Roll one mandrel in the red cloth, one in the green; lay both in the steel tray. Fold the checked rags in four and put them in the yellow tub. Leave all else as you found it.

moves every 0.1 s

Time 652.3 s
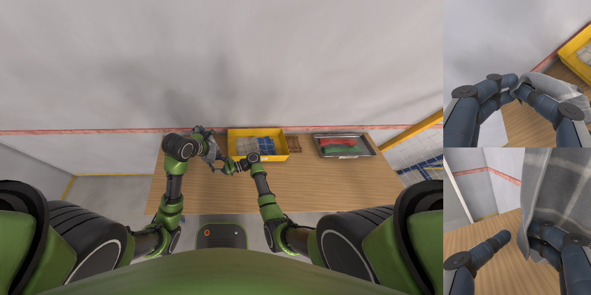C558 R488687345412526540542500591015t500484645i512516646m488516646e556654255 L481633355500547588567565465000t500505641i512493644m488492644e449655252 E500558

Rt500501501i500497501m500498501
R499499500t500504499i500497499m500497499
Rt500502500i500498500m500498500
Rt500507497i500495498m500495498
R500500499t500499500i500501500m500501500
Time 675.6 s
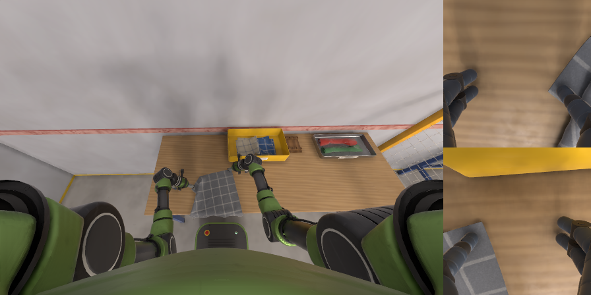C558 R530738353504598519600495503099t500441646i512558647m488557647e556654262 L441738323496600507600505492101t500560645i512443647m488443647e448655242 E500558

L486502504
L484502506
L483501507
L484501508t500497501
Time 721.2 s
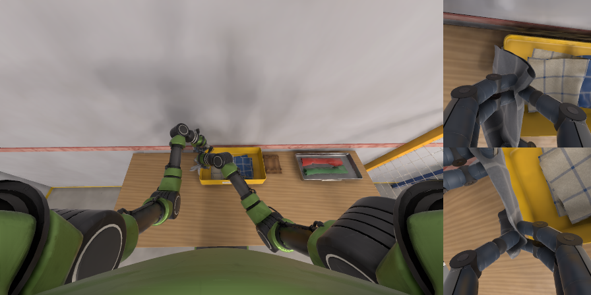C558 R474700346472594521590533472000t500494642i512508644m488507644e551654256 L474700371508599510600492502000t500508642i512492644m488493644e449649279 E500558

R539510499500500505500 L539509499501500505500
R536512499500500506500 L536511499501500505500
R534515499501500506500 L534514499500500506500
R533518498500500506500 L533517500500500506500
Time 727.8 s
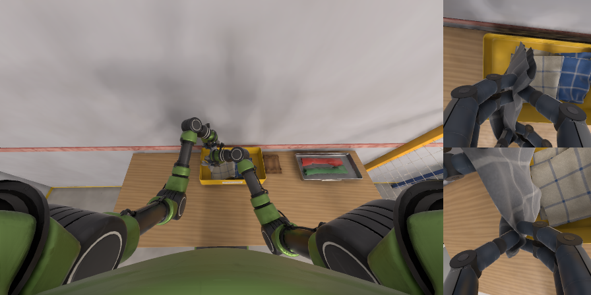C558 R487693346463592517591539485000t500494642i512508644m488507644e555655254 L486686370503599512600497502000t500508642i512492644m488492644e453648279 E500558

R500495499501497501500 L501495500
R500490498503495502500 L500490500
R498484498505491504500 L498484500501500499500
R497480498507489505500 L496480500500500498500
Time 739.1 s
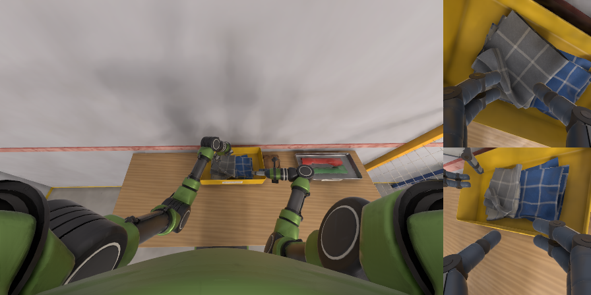C558 R553695332447576538585547524040t500471646i512528647m488528647e554655240 L505706362500600507592497538039t500529646i512472647m488472647e457651270 E500558

L492509499496493503500t500495499i500504499m500503499
L490512499495490505500t500497500m500503500
L488516499494488506500t500494498i500505499m500505499
L488518499494486506500t500498500i500503500m500502500
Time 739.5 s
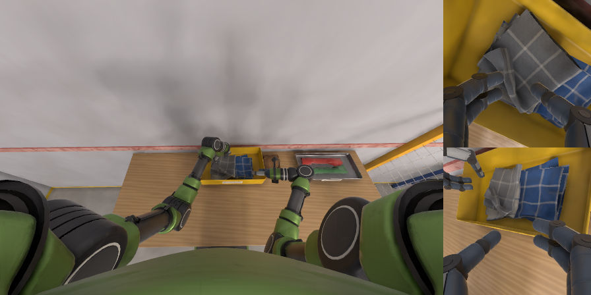C558 R553695332447576538585547524040t500471646i512528647m488528647e554655240 L502710361494600501588505547032t500525645i512476646m488475646e457650272 E500558

L488519500494485506500t500496499m500502500
L489520499494485507500t500490497i500507498m500507498
L491521499493485507500t500499500i500501500m500501500
L492521499493486507500t500494499i500506499m500506499
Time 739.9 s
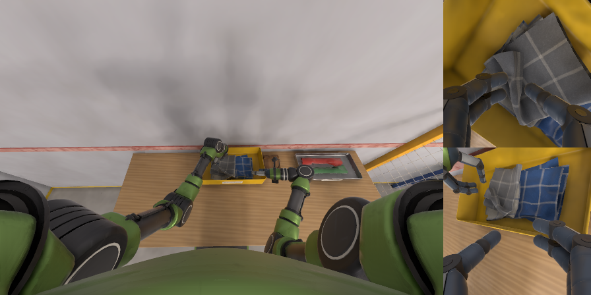C558 R553695332447576538585547524040t500471646i512528647m488528647e554655240 L498718361487599491577515562020t500517643i512481645m488480645e459649276 E500558

L494521499494486506500t500502502i500500501m500500501
L495522498494487506500t500497500i500503500m500503500
L496523498496491504500t500489496i500509498m500509498
L497523497t500499500i500501500m500501500
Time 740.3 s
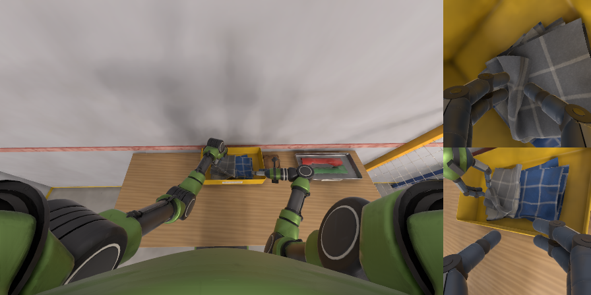C558 R553695332447576538585547524040t500471646i512528647m488528647e554655240 L496725361483597481566526571014t500515644i512484645m488483645e462647281 E500558

L497523497t500505502i500498501m500498501
L498520498i500495502
L499516499
L499512499
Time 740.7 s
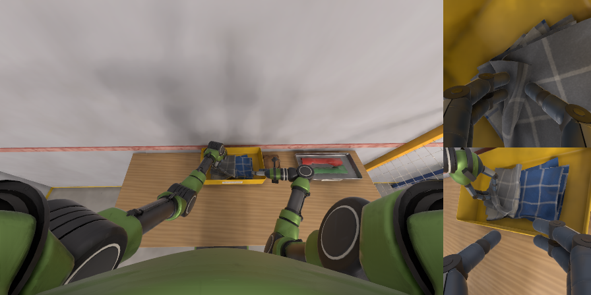C558 R553695332447576538585547524040t500471646i512528647m488528647e554655240 L495733361482596480565526572020t500519645i512482647m488482646e463646283 E500558

hold
L499503499
hold
hold
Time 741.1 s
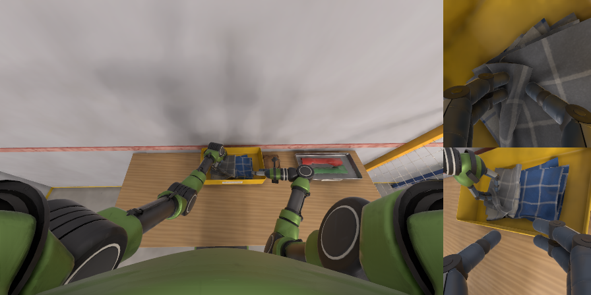C558 R553695332447576538585547524040t500471646i512528647m488528647e554655240 L495735361482597481565526572021t500519645i512482647m488482646e463645284 E500558

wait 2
L500501499
L500503499
Lt500495499i500504499m500503500
L499502498t500491497i500508498m500507498
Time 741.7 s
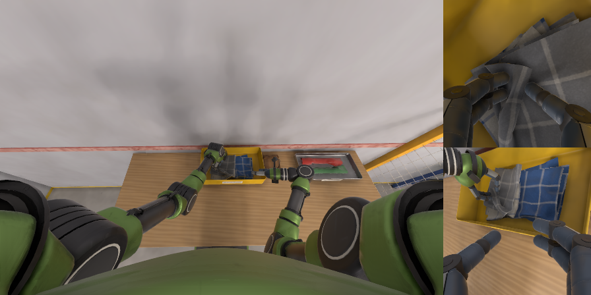C558 R553695332447576538585547524040t500471646i512528647m488528647e554655240 L495735361482597481565526572019t500518645i512482647m488482646e463645284 E500558

Lt500488496i500510497m500509497
Lt500492497m500507498
Lt500498500i500503500m500502500
hold
Lt500502502i500499501m500499501
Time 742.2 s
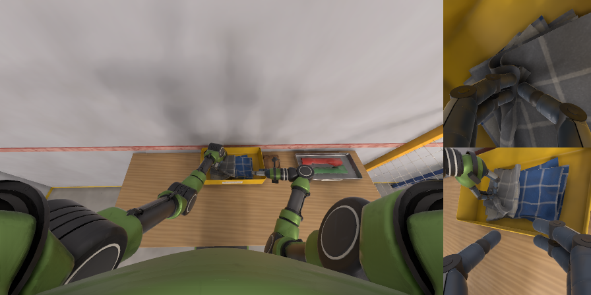C558 R553695332447576538585547524040t500471646i512528647m488528647e554655240 L495736360482597481565526572002t500509643i512491645m488489645e463645284 E500558

L499500498t500498500i500502500m500502500
Lt500498500i500501500m500502500
L498500498t500494498i500505499m500505499
Lt500492497i500507498m500506498
Lt500487493i500511495m500510496
Lt500488494i500511495
L498500498t500481489i500517491m500515493
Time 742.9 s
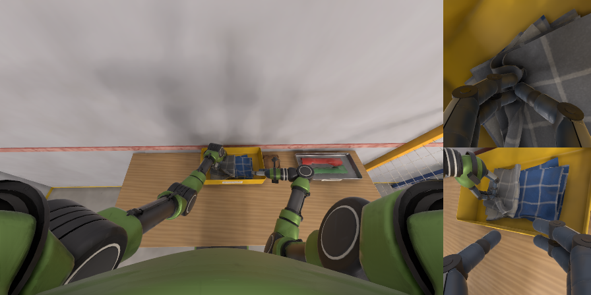C558 R553695332447576538585547524040t500471646i512528647m488528647e554655241 L495736360482597481565526572000t500506642i512492645m488493644e463645284 E500558

Lt500479487i500520490m500517492
Lt500479487
Lm500517491
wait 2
L499498498
L499495498
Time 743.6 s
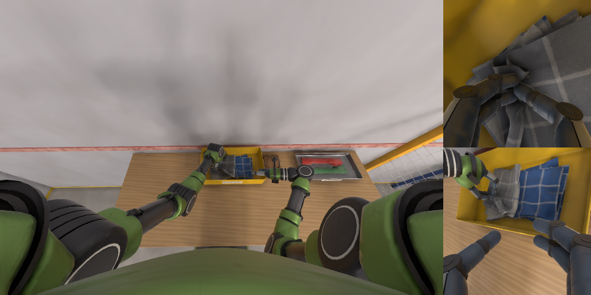C558 R553695332447576538585547524040t500471646i512528647m488528647e554655241 L495736360482597481565526572000t500505642i512494644m488494644e462646283 E500558

L498492497
L497489496
L496487495t500479487
L496487493499500500500
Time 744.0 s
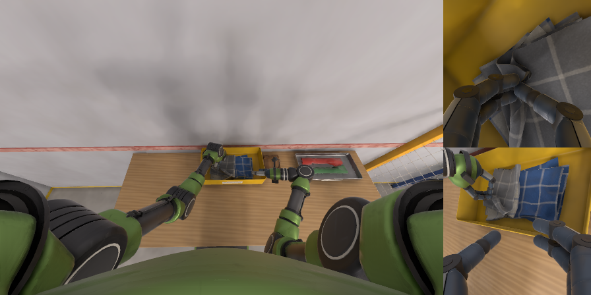C558 R553695332447576538585547524040t500471646i512528647m488528647e554655240 L494732359482597481565526572000t500505642i512494644m488494644e461647281 E500558

L495489491498501501500
L494490489497502501500
L493492487496503501500
L493495485495503501500
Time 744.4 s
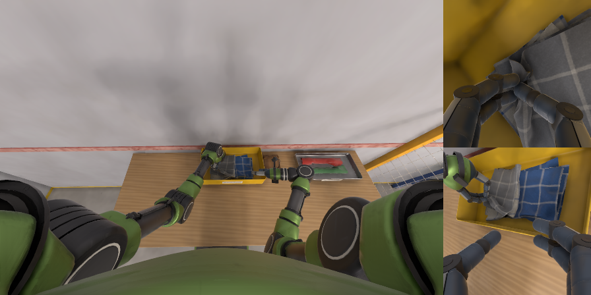C558 R553695332447576538585547524040t500471646i512528647m488528647e554655240 L492729355481596478566529569000t500505642i512494644m488494644e460648278 E500558

L493498485496503501500
L494500485497502501500
L495503486497502501500
L496505487497502501500
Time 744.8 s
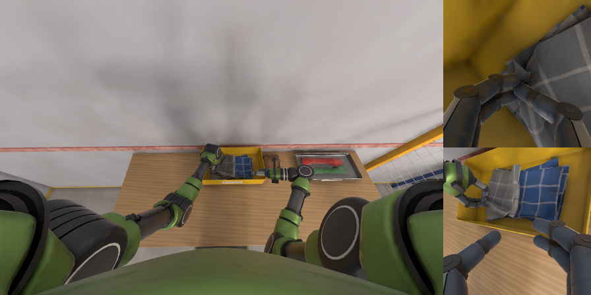C558 R553695332447576538585547524040t500471646i512528647m488528647e554655240 L490729350479594475568533566000t500505642i512494644m488494644e459649275 E500558

L497505490
L497505492498501500500
L498503495
hold
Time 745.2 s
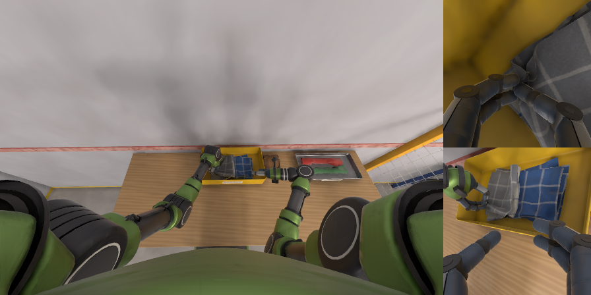C558 R553695332447576538585547524040t500471646i512528647m488528647e554655240 L489731348479594473568534564000t500505642i512494644m488494644e458650274 E500558

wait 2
L500500498
L500500497499501500500m500517492
L500501497498502500500t500485492i500513494m500512495
L499502496497502500500t500499500i500501499m500501500
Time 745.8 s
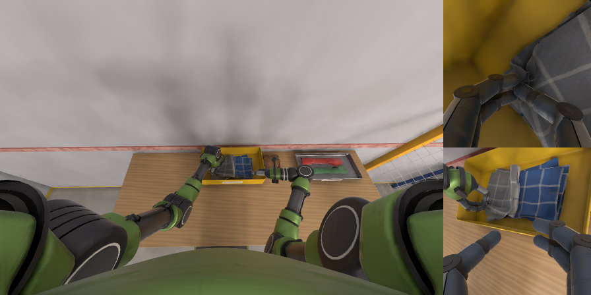C558 R553695332447576538585547524040t500471646i512528647m488528647e554655240 L489731347478593471569535563000t500505642i512494645m488494644e458650274 E500558

L499502496496502500500t500509504i500493502m500493503
L499502495495502500500t500512504i500490502m500491503
L500503494494503500500t500512503i500491502m500490502
L500503492493503500500t500506501m500495501
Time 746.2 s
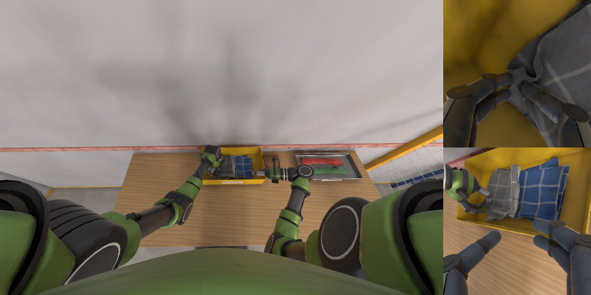C558 R553695332447576538585547524040t500471646i512528647m488528647e554655240 L489733345477591466571539558015t500516646i512485647m488485647e459649276 E500558

L500503492493503500500t500503500m500497500
L500502492494503500500i500499500
L499501492496502500500
L499501493i500499500
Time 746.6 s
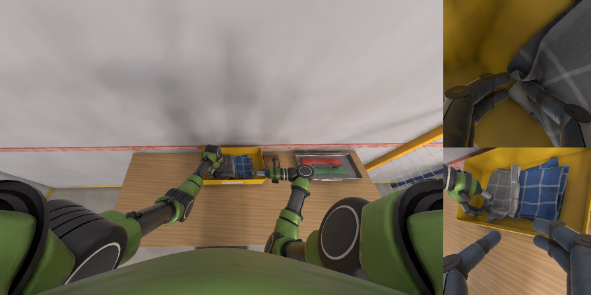C558 R553695332447576538585547524040t500471646i512528647m488528647e554655240 L489733343476589461573543554018t500518646i512484647m488483647e460648279 E500558

L499500493
hold
hold
L500499498
hold
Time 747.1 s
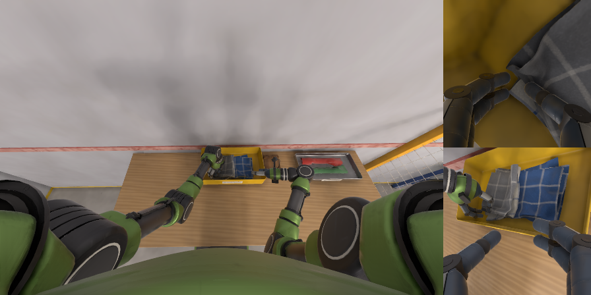C558 R553695332447576538585547524040t500471646i512528647m488528647e554655240 L489733341476589461573543553018t500518646i512483647m488483647e460648278 E500558

hold
hold
L499495499
L499489500t500501500i500499500m500499500
L499482500
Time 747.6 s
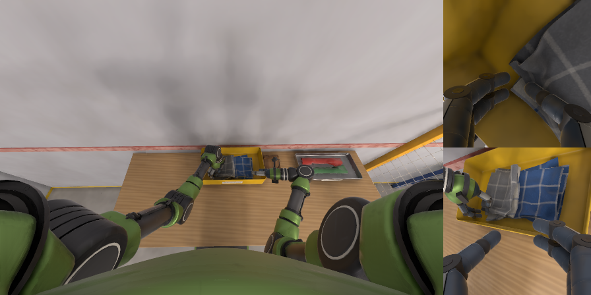C558 R553695332447576538585547524040t500471646i512528647m488528647e554655240 L489731341476589461573543553019t500518646i512483647m488483647e459649277 E500558

L499477501t500502500i500498500m500498500
L499475500502503498500
L499474501504505496500t500503500i500497500m500497500
L498474501507508494500
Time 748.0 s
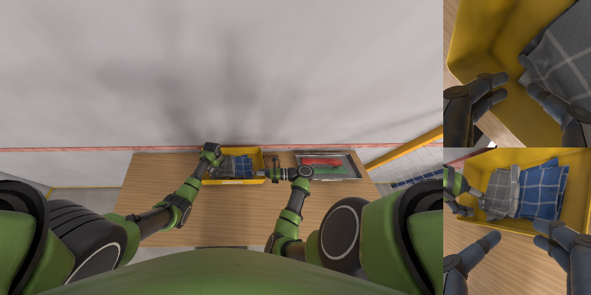C558 R553695332447576538585547524040t500471646i512528647m488528647e554655240 L489723342477591465576539552024t500521646i512480647m488480647e458650274 E500558

L497474502509510492500t500503500i500497500m500496500
L495476502510511491500
L494477503511512491500t500503500i500497500m500497500
L493479504511512491500m500498500
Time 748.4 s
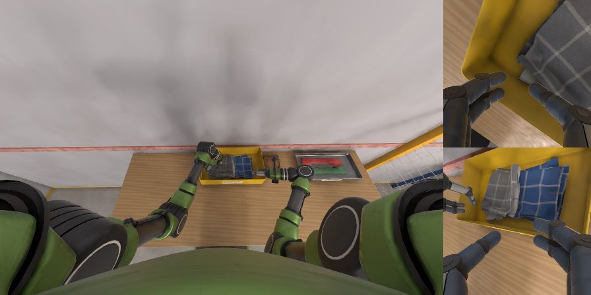C558 R553695332447576538585547524040t500471646i512528647m488528647e554655241 L488715344483596479586525545030t500524646i512477647m488477647e454652267 E500558

L492480505511511491500t500503500i500496500m500497500
L491482506511511491500t500503500
L490483507511511491500t500503500i500497500m500497500
L490486507510511491500i500498500
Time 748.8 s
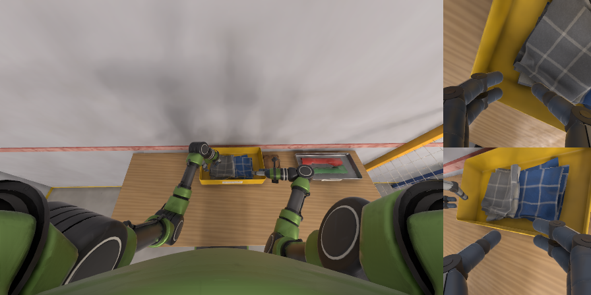C558 R553695332447576538585547524040t500471646i512528647m488528647e554655241 L485709347492600494593509535036t500527646i512474647m488474647e451654261 E500558

L490489506509510492500t500502500i500498500m500498500
L491492505507508494500
L493494504506506496500
L496497502
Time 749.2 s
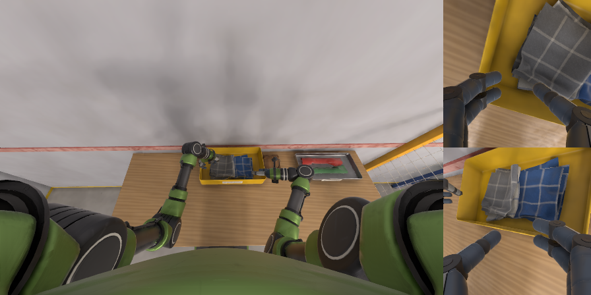C558 R553695332447576538585547524040t500471646i512528647m488528647e554655241 L483706349499600503596500527039t500529646i512472647m488473647e450654258 E500558

hold
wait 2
R499499499t500499500i500501500m500501500 L499499499t500501500i500499500m500498500
R499499500t500497500i500504500m500504500 L498498499501501499500t500503500i500497500m500496500
R499499500500500499500 L497496499t500504500i500496500
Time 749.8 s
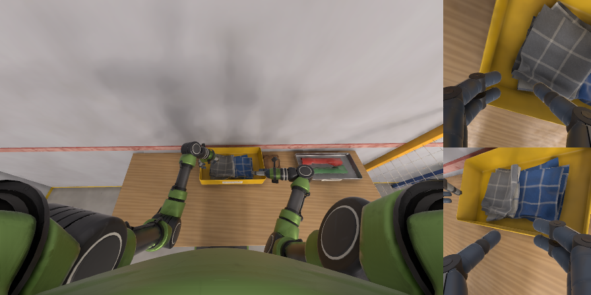C558 R553695332447576538585547524042t500470646i512529647m488529647e554655241 L482706349500600504597499526042t500530646i512472647m488471647e449654257 E500558

R499498500t500497500 L496495499501501500500
R498498500499501498500t500496500i500504500m500504500 L495495499502501500500t500504500i500496500m500496500
R498498501t500496500 L495495498502502501500
R499497501499501498500t500495500i500505500m500505500 L495494498502502500500t500505500i500495500m500495500
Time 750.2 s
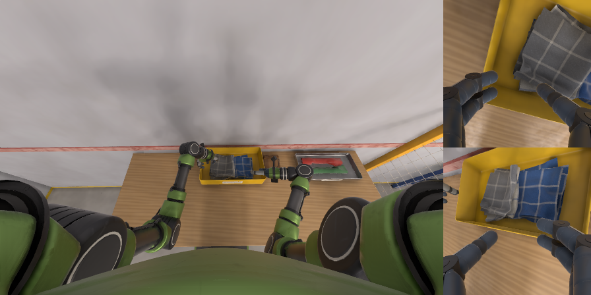C558 R553694332448577537586546523050t500466646i512533647m488533647e554655240 L481704349500600506597499524050t500534646i512467647m488467647e449654256 E500558

R499497501500501498500 L495493498502502500500t500503500
R499497501500501498500t500495500i500506500m500506500 L494493498502502500500t500506500i500494500m500494500
R498498500500501498500i500504500m500504500 L494494498502502501500t500503500i500497500m500497500
R498498500500501498500t500494500i500506500m500506500 L494494498502502501500t500506500i500494500m500494500
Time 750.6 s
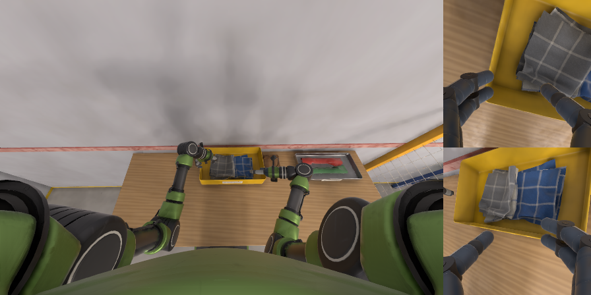C558 R552694333450578537587544522059t500461646i512538647m488538647e554655240 L479702349500600508597498522059t500539646i512463647m488463647e449654255 E500558

R499498501500501498500t500496500i500503500m500503500 L494494498502502500500t500503500i500496500m500496500
R499497501499501498500t500494500i500506500m500506500 L494494498502502500500t500506500i500493500m500493500
R499497501t500496500i500504500m500504500 L495494499502501500500t500504500i500496500m500496500
R499497501500501498500t500494500i500506500m500506500 L495494499502501500500t500507500i500494500m500494500
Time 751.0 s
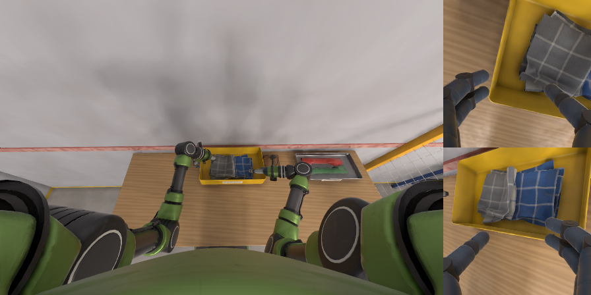C558 R552693334453580537588542521072t500455646i512544647m488544647e554655240 L477700349500599511598498520072t500545646i512456647m488456647e448655254 E500558

R499498501500501498500t500496500 L495494499503501500500t500504500
R498498500500502498500t500494500i500506500m500506500 L494494498503502500500t500506500i500494500m500494500
R498497500t500496500 L494494498
R498497500499501498500t500494500i500506500m500506500 L494494498502502501500t500506499i500494499m500494499
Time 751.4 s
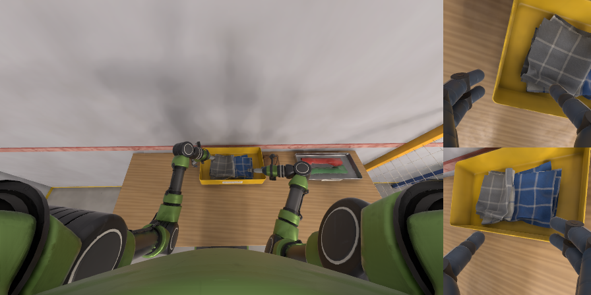C558 R552692334455581538589540519083t500449646i512549647m488550647e554655239 L475698349500599514598498518083t500551646i512451647m488451647e448655253 E500558

R499498501 L495494498502502501500i500495499m500495499
R499498501499501498500t500494500i500506500m500506500 L495494498502502501500t500506500i500494500m500494500
R499498501i500505500 L495494499502502500500t500504500i500496500
R499497500500501498500t500495500i500506500m500506500 L494494499502502500500t500505500i500495500m500495500
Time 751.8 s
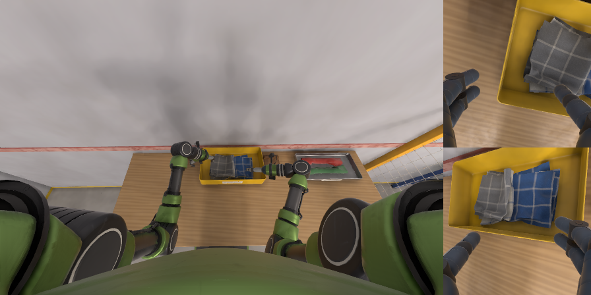C558 R551692335457582537590539518095t500443646i512556647m488556647e554655239 L474696348499599516599498516096t500557645i512444647m488444647e448655252 E500558

R498497500500501498500t500495500i500505500m500505500 L494494498502502500500i500496500
R498497501500501498500t500495500i500505500m500505500 L494493498502502500500t500506500i500494500m500495500
R498498501500501498500t500495500i500505500m500505500 L495493498502501500500t500504500i500496500
R499498501499501498500t500495500i500505500m500505500 L495493499502501500500t500506500i500494500m500494500
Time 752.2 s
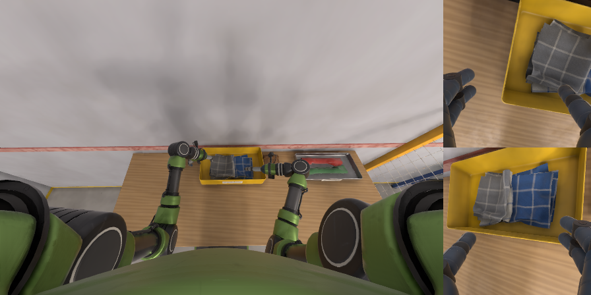C558 R551691336460583538592537517107t500437646i512562647m488561647e554655239 L472694348500598518599498513107t500562645i512439647m488439647e447655251 E500558

R499498500t500495499i500505499m500505499 L495494499502502500500i500496500
R499497501500501498500t500496499i500505499m500505499 L495494498502502501500t500505500i500494500m500494500
R499497501500501498500t500495500i500505500m500505500 L494494498502502501500
R499497501500501498500t500495500i500505500m500505500 L494494498503502501500t500505500i500495500m500495500
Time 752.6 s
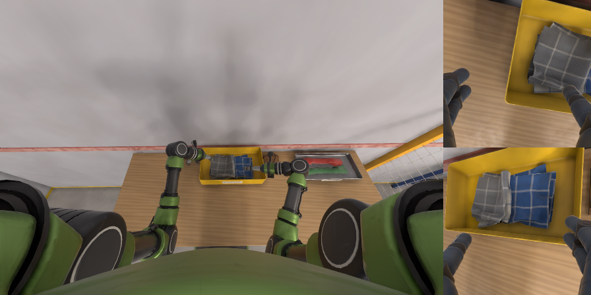C558 R551691336462585538593535515119t500431645i512568646m488568647e554655238 L470692348500598521599498511119t500568645i512432647m488433647e447655250 E500558

R499498500t500497500 L494494498
R499498500499501499500t500497500i500503500m500503500 L495495498502501500500t500505500i500496500m500496500
R499498500499501498500t500496500i500503500m500503500 L496495499502501500500i500497500m500496500
R499498500t500497500m500503500 L496496499t500503500i500497500
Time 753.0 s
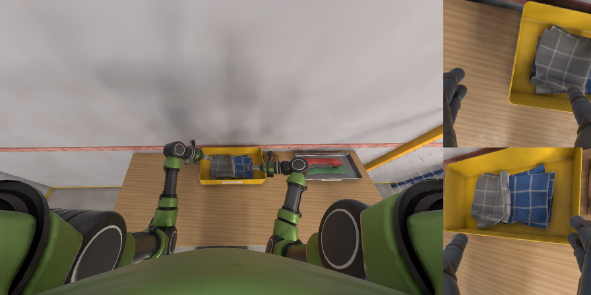C558 R551690337464586537593533514126t500426645i512573646m488573647e554655239 L468691348500597523600498510126t500574645i512427647m488427647e447655249 E500558

R499498500500501499500 L497496499501501500500
hold
hold
hold
hold
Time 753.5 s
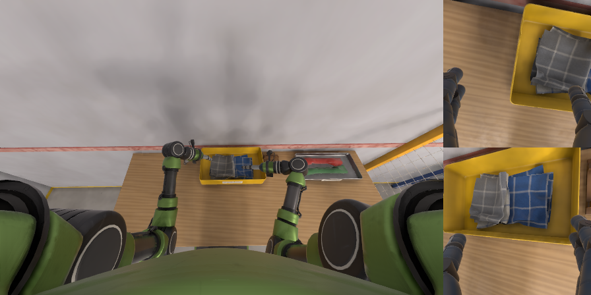C558 R550690337465586537594532513126t500425645i512574646m488574647e554655238 L468690348500597524600498509126t500575645i512426647m488426647e447655249 E500558

B493500500
R500500499 B480500500
B465500500
B453500500
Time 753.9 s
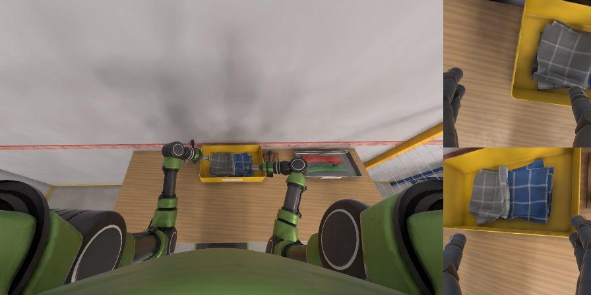C559 R550690335465586537594532513126t500425645i512574646m488574647e554654234 L468690346500597523600498509126t500575645i512426647m488426647e447655244 E500558

B445500500
B441500499
B440500499
B443500500
